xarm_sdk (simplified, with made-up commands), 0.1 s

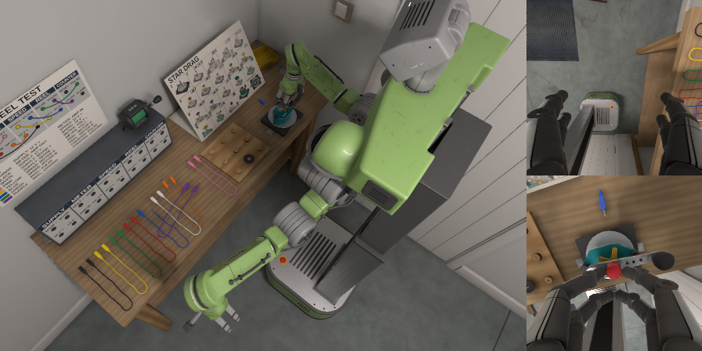R 445 -214 128, 0 0 -100, -23 -97 0, 22, tips 19 -19 147, 18 19 146, -18 8 143, -18 -8 143. L 150 567 190, 1 -1 -100, 100 0 1, 126, tips 18 74 147, 18 -74 147, -18 -74 147, -18 74 147. Base. Camera -26 639 1309, 26 -39 -88, -79 -62 4
right.set_servo_cartesian([445.1, -214.2, 127.7, -179.9, 0.1, -13.2])
right.set_gripper_position(146)
right.move_thumb(18.9, -18.8, 146.8)
right.move_index(18.4, 18.9, 146.5)
right.move_middle(-18.4, 8.1, 143.3)
right.move_ring(-18.4, -8.4, 143.2)
left.set_servo_cartesian([150.4, 566.5, 189.8, 179.5, 0.3, 90.1])
left.set_gripper_position(850)
left.move_thumb(18.4, 74.0, 146.6)
left.move_index(18.4, -74.1, 146.5)
left.move_middle(-18.4, -74.1, 146.5)
left.move_ring(-18.4, 74.1, 146.5)
base.move(0.0, 0.0, 0.0)

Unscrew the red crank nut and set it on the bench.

right.set_servo_cartesian([450.3, -206.3, 128.5, -180.0, 0.0, -43.6])
right.set_gripper_position(202)
right.move_thumb(18.9, -22.6, 146.7)
right.move_index(18.4, 23.1, 146.4)
right.move_middle(-18.4, 18.8, 145.9)
right.move_ring(-18.4, -19.2, 145.8)
left.set_servo_cartesian([150.7, 566.5, 189.8, 179.6, 0.3, 90.1])
